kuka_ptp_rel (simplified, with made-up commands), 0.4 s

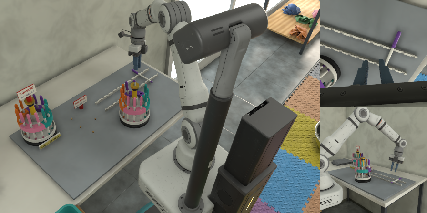R joints 15 36 90 6 65 -48, 592 -125 106, -16 13 -98, 49 -85 -20, 22. Torso joints 402. Base. Camera -361 610 1033, 51 -49 -70, -64 -76 6

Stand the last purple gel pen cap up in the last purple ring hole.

PTP_REL {A1 -2.69, A2 11.27, A3 -15.84, A4 -8.76, A5 11.65, A6 17.07}
